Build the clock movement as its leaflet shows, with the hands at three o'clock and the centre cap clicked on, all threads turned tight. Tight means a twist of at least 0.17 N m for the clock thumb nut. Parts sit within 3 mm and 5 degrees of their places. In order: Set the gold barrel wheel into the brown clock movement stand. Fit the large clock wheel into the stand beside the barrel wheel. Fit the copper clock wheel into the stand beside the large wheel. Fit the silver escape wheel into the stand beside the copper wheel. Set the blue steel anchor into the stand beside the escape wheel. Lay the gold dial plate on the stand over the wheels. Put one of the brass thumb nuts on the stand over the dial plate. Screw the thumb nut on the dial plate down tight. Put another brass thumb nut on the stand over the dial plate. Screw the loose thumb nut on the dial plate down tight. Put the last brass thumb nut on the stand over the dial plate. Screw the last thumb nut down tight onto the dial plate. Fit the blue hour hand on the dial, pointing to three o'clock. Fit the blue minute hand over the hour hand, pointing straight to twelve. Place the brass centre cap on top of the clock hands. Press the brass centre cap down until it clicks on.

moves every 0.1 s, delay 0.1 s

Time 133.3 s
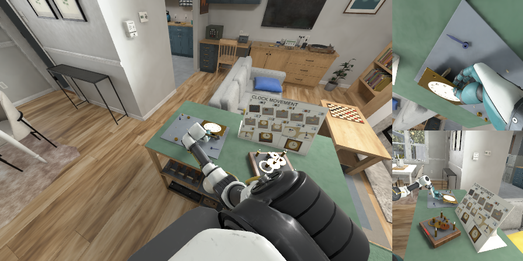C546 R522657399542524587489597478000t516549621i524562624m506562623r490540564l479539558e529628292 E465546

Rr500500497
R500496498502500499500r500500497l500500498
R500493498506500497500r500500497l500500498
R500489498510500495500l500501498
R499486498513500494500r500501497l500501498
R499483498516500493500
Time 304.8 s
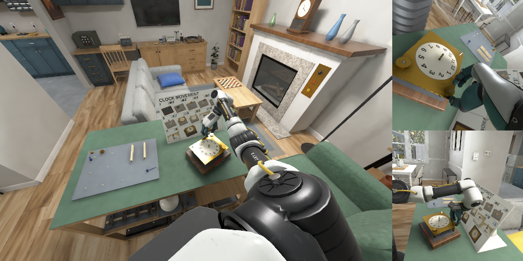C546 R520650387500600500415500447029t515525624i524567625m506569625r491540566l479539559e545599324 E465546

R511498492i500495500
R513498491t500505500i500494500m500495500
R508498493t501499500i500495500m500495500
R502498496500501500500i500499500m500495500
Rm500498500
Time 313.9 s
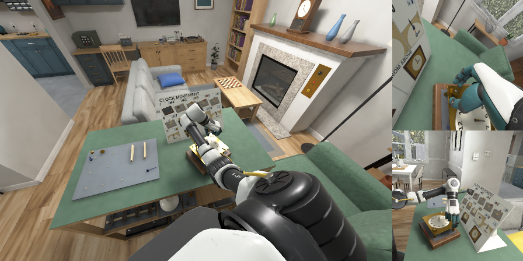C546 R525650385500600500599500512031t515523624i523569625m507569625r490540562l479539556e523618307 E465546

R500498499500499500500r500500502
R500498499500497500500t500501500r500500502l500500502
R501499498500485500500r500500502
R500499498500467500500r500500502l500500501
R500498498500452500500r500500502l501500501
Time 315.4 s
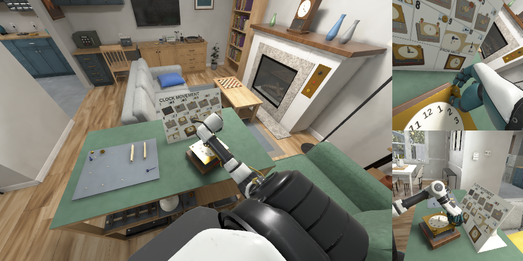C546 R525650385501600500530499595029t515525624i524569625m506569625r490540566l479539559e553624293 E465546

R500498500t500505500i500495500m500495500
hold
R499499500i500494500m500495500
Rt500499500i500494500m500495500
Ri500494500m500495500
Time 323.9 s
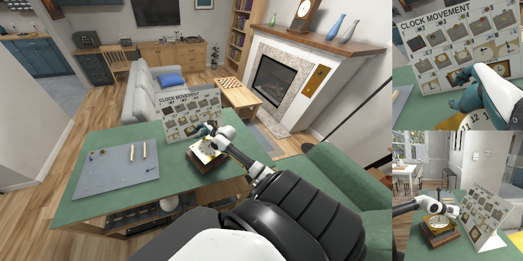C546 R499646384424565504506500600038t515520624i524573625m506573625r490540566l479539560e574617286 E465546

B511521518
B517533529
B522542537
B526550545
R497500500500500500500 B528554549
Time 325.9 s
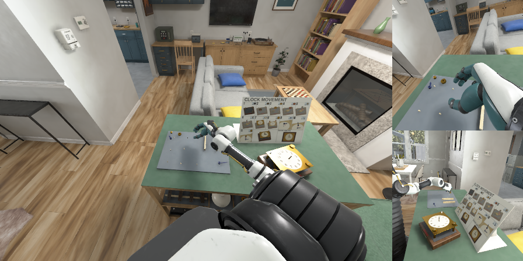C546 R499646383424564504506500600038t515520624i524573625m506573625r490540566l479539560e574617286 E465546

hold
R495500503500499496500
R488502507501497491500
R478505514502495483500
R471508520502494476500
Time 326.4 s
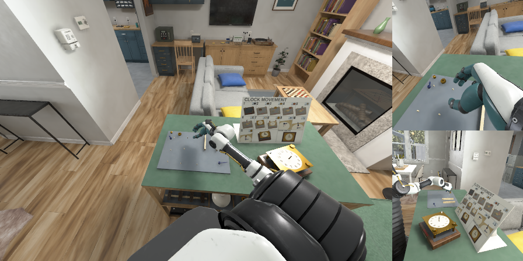C546 R496647386429570503503499600038t515520624i524573625m506573625r490540566l479539560e565621289 E465546

R464509523503493472500
R462511524503492470500
R462512524503492470500
R463512524503492470500
R467513521502492472500
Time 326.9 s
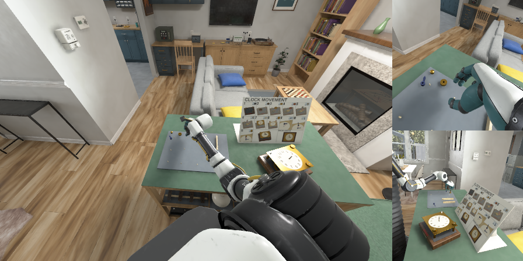C546 R481654398470595499489498599038t515520624i524573625m506573625r490540566l479539560e524622301 E465546

R472515517502493476500
R481521510502496484500
R490525504502498491500
R498522501
R501515500
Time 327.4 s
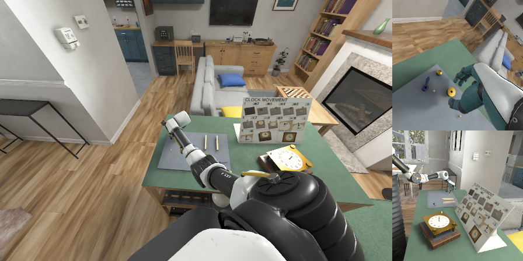C546 R472665405500600499480501598038t515520624i524573625m506573625r490540566l479539560e507614307 E465546

R501507499
R500502498
hold
hold
hold
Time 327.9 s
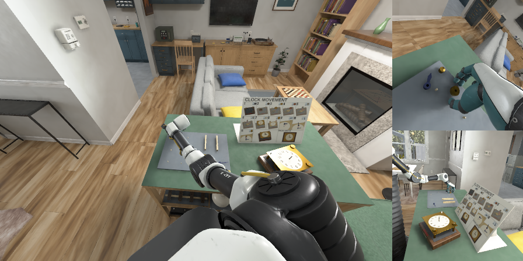C546 R472668405500600500480500598038t515520624i524573625m506573625r490540566l479539560e507614307 E465546

hold
hold
R501498499
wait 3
Rt500505500i500495500m500496500
hold
Rt500505500i500495500m500496500
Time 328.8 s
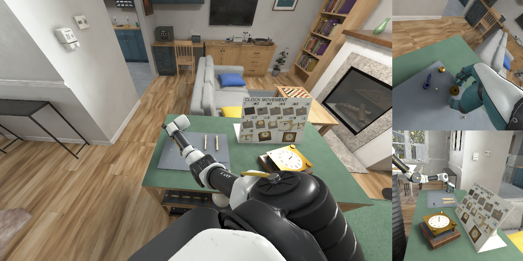C546 R472668405500600500480500598037t515521624i524572625m506573625r490540566l479539560e507614307 E465546

Rt500504500i500495500m500496500
Rt500504500i500495500m500496500
Rt500504500i500495500m500496500
Rt500504500i500495500m500496500
Rt499500500i500497500m500496500
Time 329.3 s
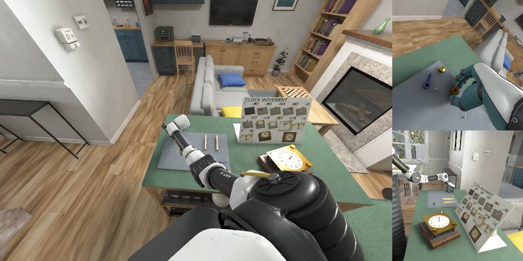C546 R472668405500600500480500598022t515528625i524564625m506565625r490540566l479539560e507614307 E465546

R500498498i499500500m500496500
Rm500496500
Rm500496500
Rt501504500i500498500m501500500
Rt501509498i500495499m500499499r500500499l500501499
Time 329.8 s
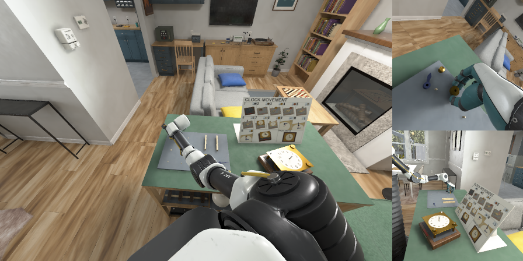C546 R472668405500600500480500598021t514526625i523564626m506560625r490540566l479539560e507615307 E465546

Rm500499499r500500497l500500497
R499494499t501509497m500497498l501500497
R499488499t501509498i499494498m500496498r500500497l501500497
R502479499501497500500t501509498r500500497l501501497
R508471497501492500500
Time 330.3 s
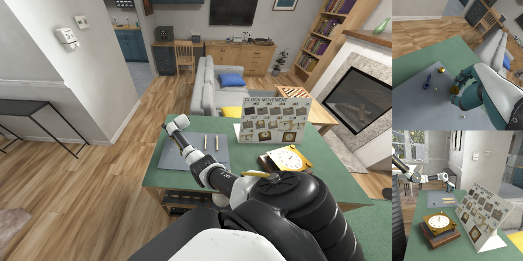C546 R472666405500600500480500598018t515529624i524563626m506560624r490540562l479539556e508615306 E465546

R519469496500483500500r500500497l500500498
R532473494500472500500t501510497i499494498r500500497l500500498
R542479493499462500500t502512497i499493498m500496499l500500498
R547480492500456500500t502513496r500501497l500501498
R547479492500454500500t502514496i499492497m500495498
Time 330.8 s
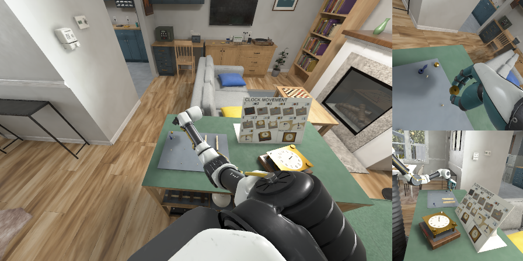C546 R486654402501600500440500580017t515529624i524563626m506560625r490540558l479540553e530616310 E465546

R548479491500453500500l500501499
R548480491499453501500t502513497r499501499l500501499
R548480491499453501500i498491498
R548480491499454501500
R546480491499457500500t502513496r500502499
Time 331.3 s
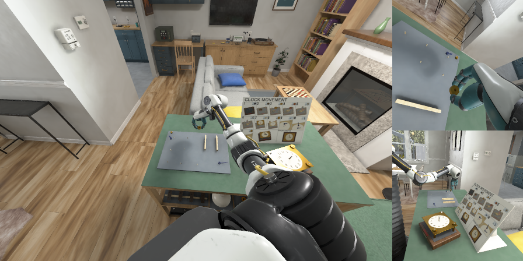C546 R510645398501600501401501511017t515530624i524563625m507560624r490542556l478541551e549602321 E465546

R538483492499464500500
R526487494499474501500
R515492495499485500500
R507495496
R502497497500498500500t501511497i499492497m499497499
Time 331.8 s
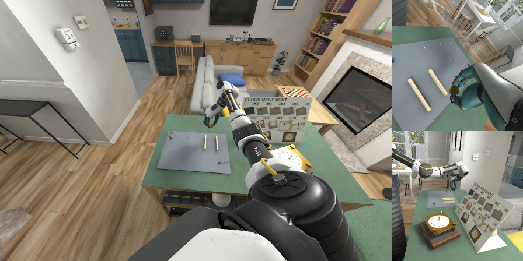C546 R524639395500600500407500464017t515530624i524563626m507560624r490543556l478542551e547592328 E465546

Rt501509498i499493498
R500498498500500500500m500498499
B499500499
B494498491
R500497497 B484495476
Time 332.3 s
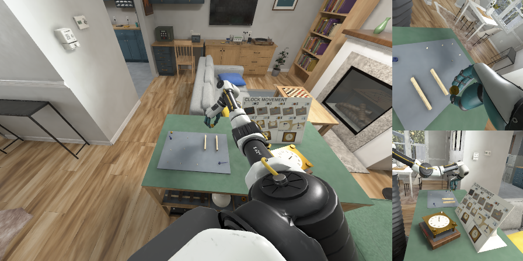C546 R525639395500600500407500463017t515529624i524563626m506560624r490543556l478542551e548592327 E465546

B473492459
B463489445
B457488436
B455488433
B455488434
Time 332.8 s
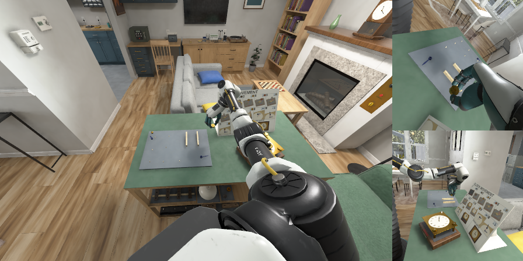C546 R526639394500600500407500463017t515529624i524563626m506560624r490543556l478542551e548592327 E465546

B461489443
B471492455
B482495471
B492498487
hold
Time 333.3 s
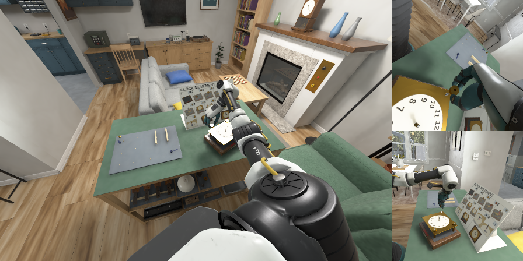C546 R523639396499600501407500463017t515529624i524563626m506560624r490543556l478542551e544592330 E465546

hold
hold
hold
hold
hold
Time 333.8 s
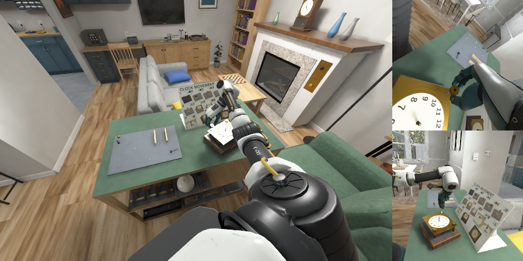C546 R525639395500600500407500463017t515529624i524563626m506560624r490543556l478542551e547592328 E465546

hold
hold
R498498499500502500500
R498498499499505500500
R497499499498509500500
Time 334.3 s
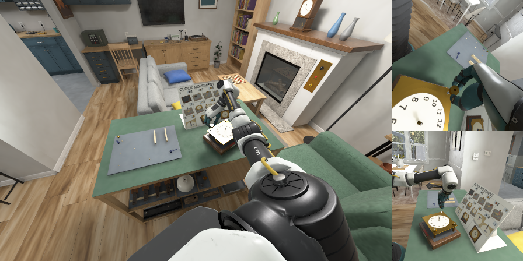C546 R524639395500600500407500464017t515529624i524563626m506560624r490543556l478542551e547592328 E465546

R496501500498511501500
R497508500498510501500
R498513500498507500500
R498512499
R498507498t503509498m500498500
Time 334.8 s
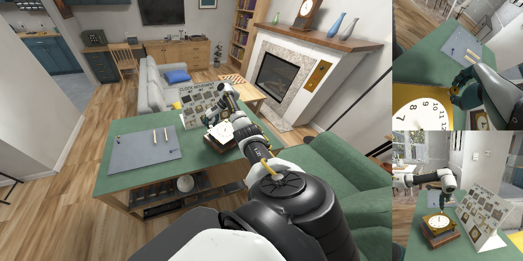C546 R523644396499600496402498479017t515529624i524563626m506560624r490543556l478542551e547594328 E465546

R499503498501500500500
hold
hold
hold
hold
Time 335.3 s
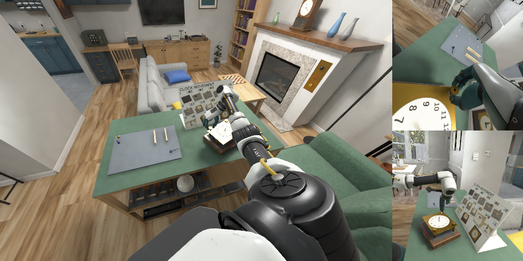C546 R523646396499600496402498479018t516529624i524563626m506560625r490543556l478542551e547594327 E465546

hold
R499497497
R499497496t500509498i498492497
hold
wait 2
R500498498
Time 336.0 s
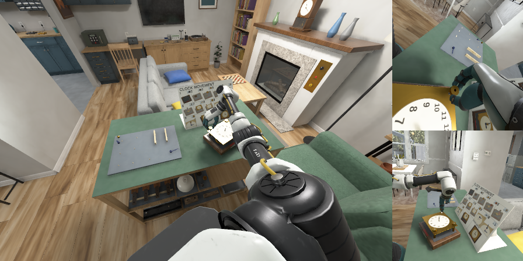C546 R523645396499600496402498479018t515529624i523562625m506560625r490543556l478542551e547595327 E465546

R500498499501500500500
R501499498
R501500498501500500500
R500501498
R499502498
R499502498
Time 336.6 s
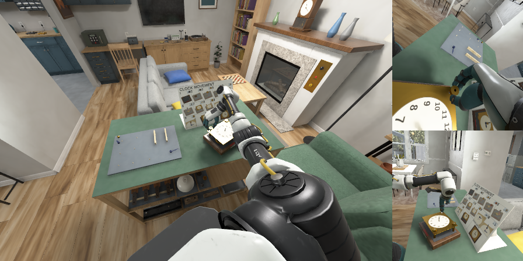C546 R523646396499600497402498479018t515529624i523562625m506560625r490543556l478542551e547595327 E465546

R500503498
R500503498
R500503497
R499501498
hold
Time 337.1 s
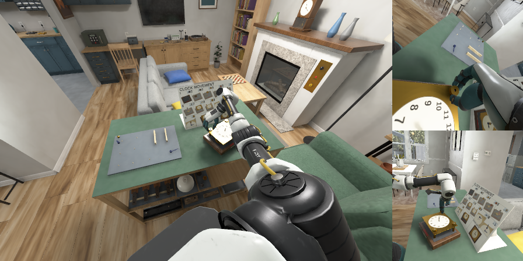C546 R523649396499600497402498479018t515529624i523562625m506560625r490543556l478542551e546595327 E465546

Rt501511497
Rt501512497m500498499
Rt502514496m500497498
R500499498501502500500i499492497
R500499498501513499500
R501499498501525499500i499491497
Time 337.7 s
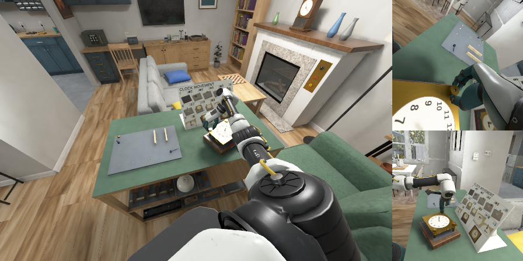C546 R523649396499600498401499486017t515529624i524562625m507559624r490543556l478542551e549597325 E465546

R501498498502532499500
R501498498502535499500
R500499498501539500500
R500499498500543500500
R500498497501544500500
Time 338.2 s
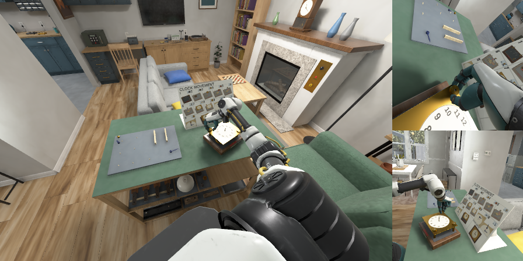C546 R523649396500600500409501541017t514530624i524562625m507560624r490543556l478542551e565604313 E465546

R500499497501544500500
R500499498501544501500
R499499498500547500500
R499499497500550500500
R499499498500553499500
